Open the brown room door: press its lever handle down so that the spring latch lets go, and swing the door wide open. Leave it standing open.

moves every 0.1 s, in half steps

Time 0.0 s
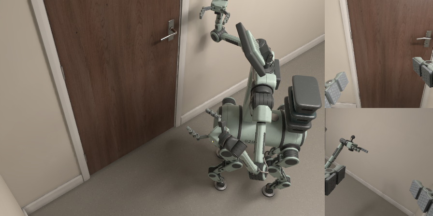C548 R568793669464507407407497536116e593872743 L541825524433507573571481567116e621895497

hold
R504492509497500503500 L494508510501498498500
R510478522494502508500 L484522525505496495494
R518464539488504511500 L470538545510494489500
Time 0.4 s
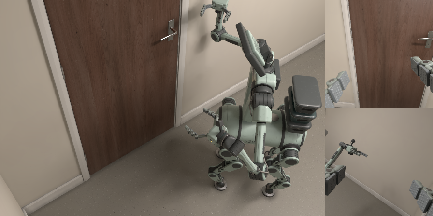C548 R569790672463502407407495537116e594872744 L539828528431507572569477568110e621896498

R530450554484506517500 L460550564513492486493
R539446562482506519500 L455554575514492484500
R545448565481506521500 L455552582514490482495
R549454562481506521500e501508498 L455548584514488482500
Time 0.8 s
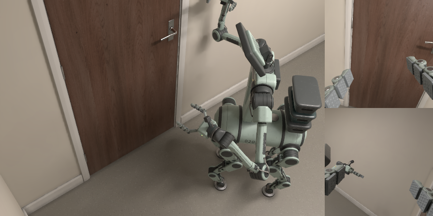C548 R578779686460484410410487543116e596873745 L529840544427509568560461570101e625902502

R552460559482506519500 L458542587512488482495
R545470546485504514500 L459538591512490482500
R531482531490502511500 L460532595512488482495
R517490516495502505500 L463526598512488482500
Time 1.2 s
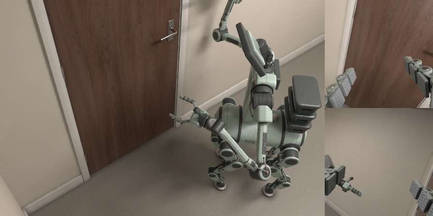C548 R587773695459472413413482547116e597874745 L519848565423513562548447570091e625898499

R506496507 L468520601512488482495
L474514593511490485500
L479508582509490487500
L481504573507490488495e423454497
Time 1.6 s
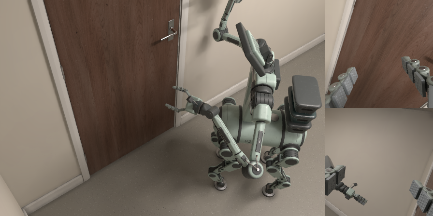C548 R587773696459471414414482547116e597874746 L514851584420517557536437569085e612886494

L483502570505492488500e412480518
L484500568505492488500e401532556
L485498572507492488495e392556585
L487496586507490488500
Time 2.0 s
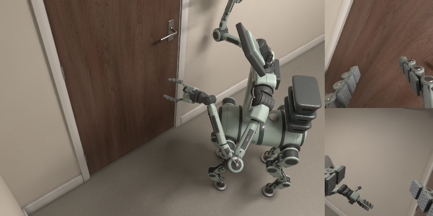C548 R587773696459471414414482547116e597874745 L510851600418522553525431568076e591890504

L486492600507488486495
L490488606507486486500
L494486605507486486495
L498482606507488486500
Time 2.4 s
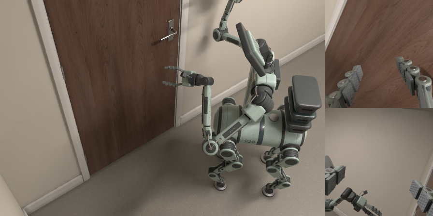C548 R587773696459471414414482547116e597874746 L508848623415528545510426566067e565893533

L500480605507488486495e424458624
L504478604507486486500e431428600
L510476603505484486496e435402587
L513476602505484486500e446388586
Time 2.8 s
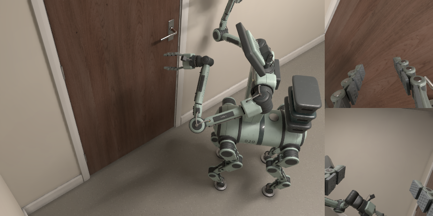C548 R587773696459471414414482547116e597874745 L509843646414535536495423563058e549878557

L517476601505486486500e461386588
L521474600505484486500e475384589
L527472598505484486500e489380594
Re495502497 L533472597503484489500e505382594
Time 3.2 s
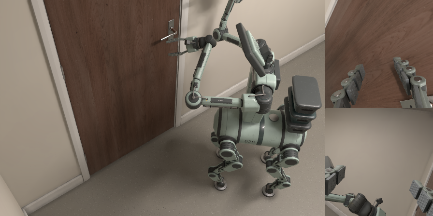C548 R587773696459471414414482547116e597874746 L514838668413543525479422559058e542852578

L536476594503482487500e518390595
L534476593505480488500e533390597
L528492592503480489500e544406592
L496508573502486491500e539432564
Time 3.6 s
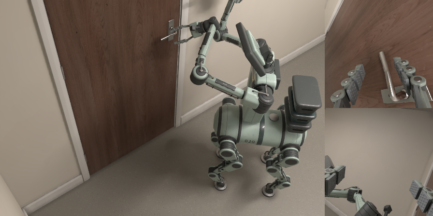C548 R587773696459471414414482547116e597874745 L520834689413548512464423553058e549829600

L465524548502492493500e523458527
L454528522e509474502
L465522509e499488490
L482512502
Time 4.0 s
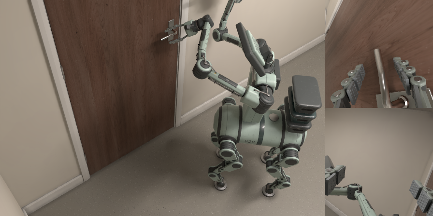C548 R587773696459471414414482547116e597874745 L512839693414550510462423552058e553822604

L492506500
hold
L500500500502500500500
L500500500
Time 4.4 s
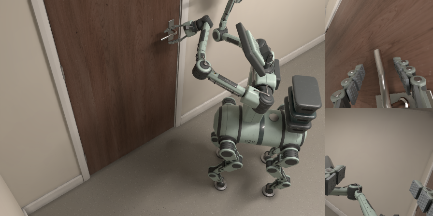C548 R587773696459471414414482547116e597874745 L512839693414550511461423551058e553822603

L498502500500500500492
L482512502
L463522507500502500468
L458524506
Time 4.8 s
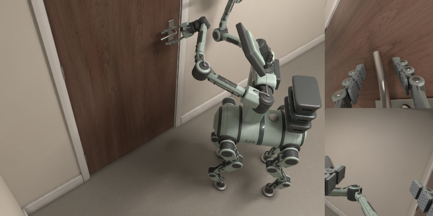C548 R587773696459471414414482547116e597874745 L507842694414550511462423551051e552824603

L468518504
L484508504
L496504501
hold
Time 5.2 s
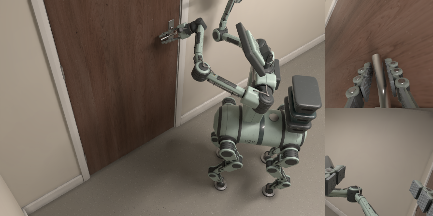C548 R587773696459471414414482547116e597874745 L504844694414550511462423551026e552825604

L500500500500500500474
hold
hold
hold
hold
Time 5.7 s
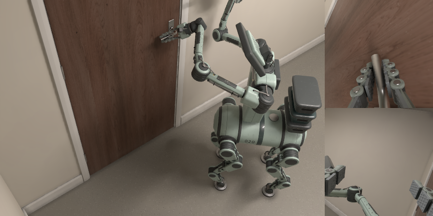C548 R587773696459471414414482547116e597874745 L504844694414550511462423551015e552825604

hold
hold
hold
L500504500501502498500
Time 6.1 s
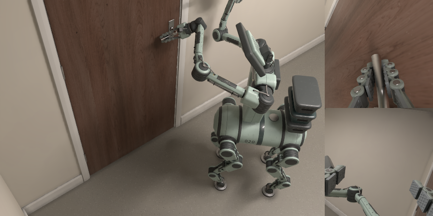C548 R587773696459471414414482547116e597874745 L504844694415551511461423551015e552825604

L500512502508502490500
L502524501516500482500
L503534503520500472500
L505538505521500468500
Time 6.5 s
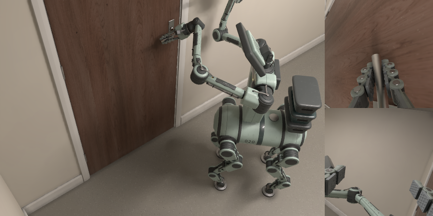C548 R587773696459471414414482547116e597874745 L504847695423561518450424542014e550829601

L508540506523500467500
L511540510523500467500
L513540511523500467500
L516538513522500465500
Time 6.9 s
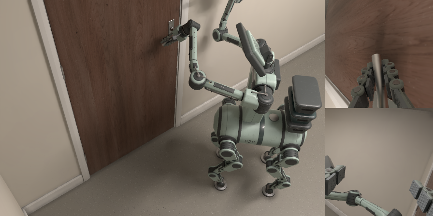C548 R587773695459471414414482547116e597874745 L506853696438573530433431529014e547835598

L518538514522502465500
L518536516521502468500
L518532516519500470500
L516528514515500478500
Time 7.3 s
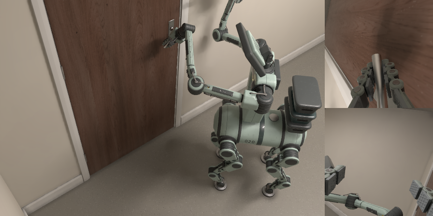C548 R587773695459471414414482547116e597874745 L508857698454578542421442519014e546843595

L513522511507502486500
hold
hold
L514516497
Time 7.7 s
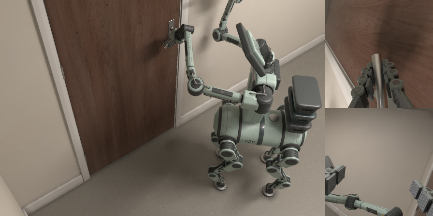C548 R587773695459471414414482547116e597874745 L509858698455578543419444518014e546844595

L523516484501506496500
L535516460499510496500
L544514439499514496500
L552514419498518499500
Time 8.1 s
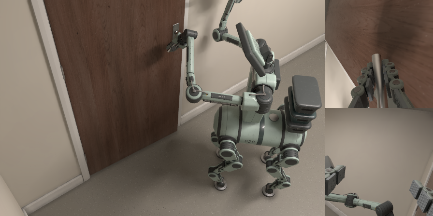C548 R587773696459471414414482547116e597874745 L515857687459578547421443525014e543847585

L553512406494520501500
L547508399491520506500
L540506399490520511500
L534502397489520515500
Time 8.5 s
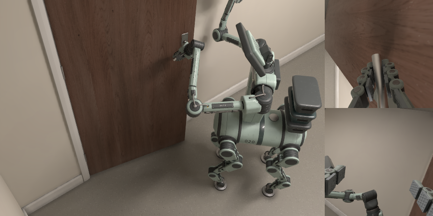C548 R587773696459471414414482547116e597874745 L524856664459577550431439538014e542851563

L527500394488518518500
L522498393487518522500
L518496392487518524500
L514496391489520523500
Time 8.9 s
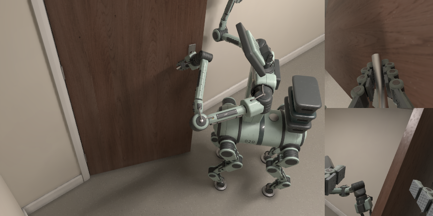C548 R587773696459471414414482547116e597874745 L528852641453572551450431552014e547852541

L509494390490520525500e555506383
L505492389492518527500
L501492390494518526500
R498500499500500500500 L497492389494518524500
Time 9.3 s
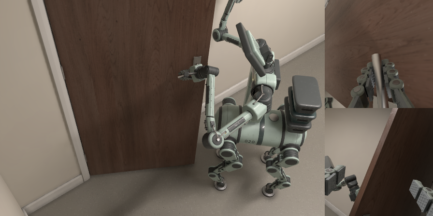C548 R587773696459471414414482547116e597874745 L530848617447564556473425560014e562854515

L494494388495518522500
L490494387497518521500
L486496386497518519500e653478403
R498500500500500500500 L482498387498518517500
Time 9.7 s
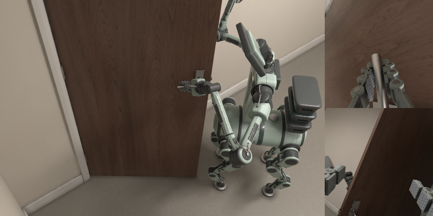C548 R587773696459471414414482547116e597874745 L528845593447557564494423564014e592854492

L478498388500518516500
L472500390499516513500
L468502390499516511500
L464502390498516509500
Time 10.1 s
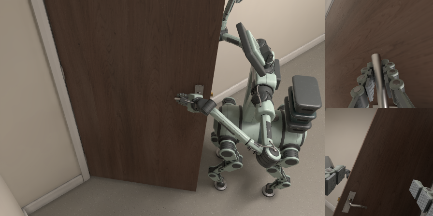C548 R587773696459471414413482547116e596874745 L524844570453552571509422563015e619841484

L460502391498518509500
L455500396500518508500
L452500401500518506500
L453500413500518506500
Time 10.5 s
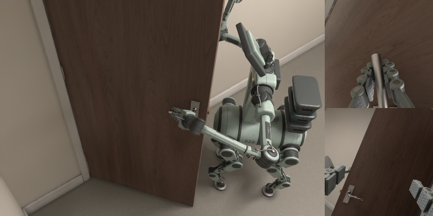C548 R587772696459471413414482547116e596874745 L516844546463551577520423561015e618842484

L457498426501514506500
L467498453501510504500
L477498475501506504535
R500502502 L488498495501504504500
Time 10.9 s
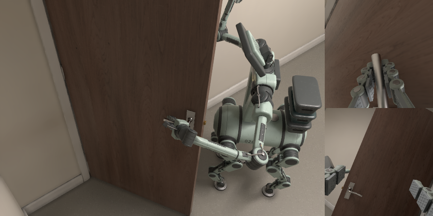C548 R587772695459471413414482547116e597874745 L511844535468551580524423559014e608848486

hold
hold
hold
hold
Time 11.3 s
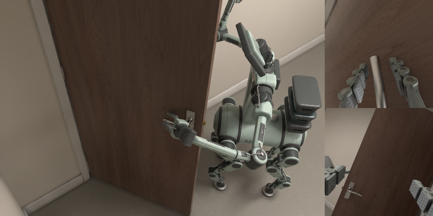C548 R587773696459471414414482547116e597874745 L510843536467550580525423559049e607849486

hold
R500500500
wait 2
L508490482
L519478462
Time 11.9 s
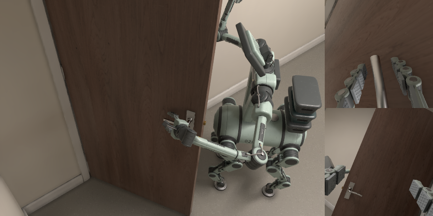C548 R587773696459471414413482547116e597874745 L511843535467550580525423559050e608848486

L541470442498494500500
L561470433498486500500
L578474433498480500500e623436489
L585480437496478501500
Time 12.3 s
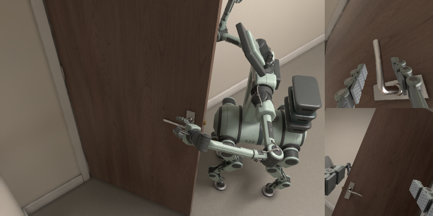C548 R587773696459471413414482547116e596874745 L523836521460551576520424562050e626838483

L587482443496478499500
L590478456496478499500
L592472489498478499500
L592468522498478499500
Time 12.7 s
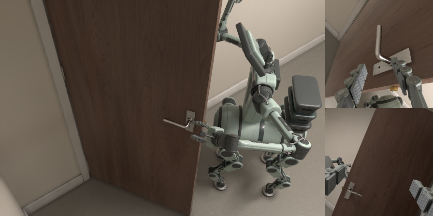C548 R587773695459471413413482547116e596874745 L543832513447552566509425566050e654829488

L587466544496480499500
L583464551498482499500
L573464562498482499500e581508543
L562462575498480499500e556530527
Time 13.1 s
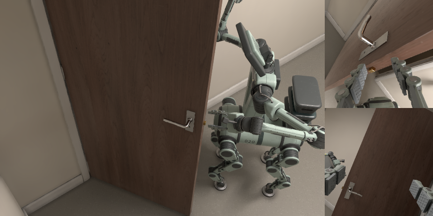C548 R587773696459471413414482547116e597874745 L561824524437554556497427568050e676827499

L541462587498480500500e525534508
L520464594498480500500e494518493
L500466597498478499500e473496482
L482468593496476501500e451470477
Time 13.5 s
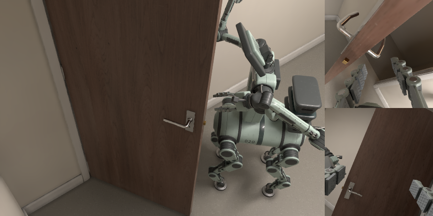C548 R587773696459471414414482547116e597874745 L567816544428556542485429569050e678830500

L453476574498476500500e447438485
L426484552500478502500e454408506
L417492529500482502500e459408517
L424494509499486502500e450436505
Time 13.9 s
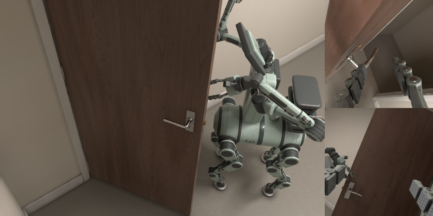C548 R587773696459471414414482547116e597874745 L553813556422557527473431567050e669812500

L441494478500492502500e449484484
L458496455502496501500e467512477
L468500440500494502500e486518485
L471498433499492502500e496514491
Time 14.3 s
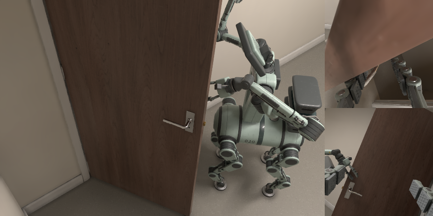C548 R587773696459471414414482547116e597874745 L544812549421556523469430565050e661811497

L465498418499490502500
L464500414500488500500
L461498413500486500500
L457500412500486500500
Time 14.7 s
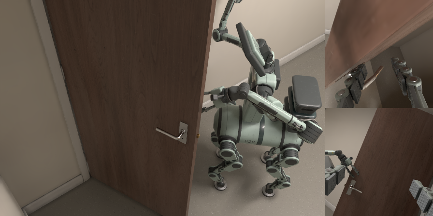C548 R587773696459471414414482547116e597874745 L536812531419556517465430562050e659812496

L453500411498486500500
L451500411498486500500
L449500414500486500500
L448502418500486500500
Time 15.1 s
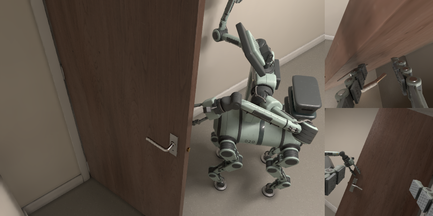C548 R587773696459471414414482547116e597874745 L525812512418556509459430558050e653811494

L447502423498486500500
L449500428498486500500
L451500436500488502500
L452498442500490502500
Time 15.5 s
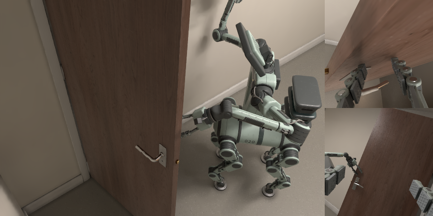C548 R587773696459471414414482547116e597874745 L514812496417556500453430554050e644809493

L456500447500490500500
L457498451498490500500
L460498456499492502500
L463500460500492502500
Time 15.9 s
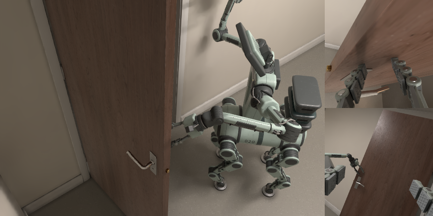C548 R587773696459471414414482547116e597874745 L505812484418556495450431551050e635807493

L471500466500492502500
L477498475500494502500
L483498484500496500500
L489500490
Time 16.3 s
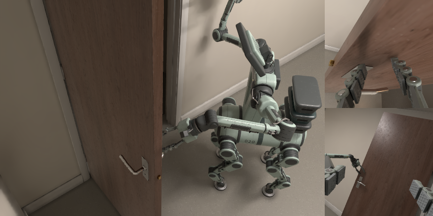C548 R587773696459471414414482547116e597874745 L499812478418556492447430549050e629806493

hold
hold
hold
hold
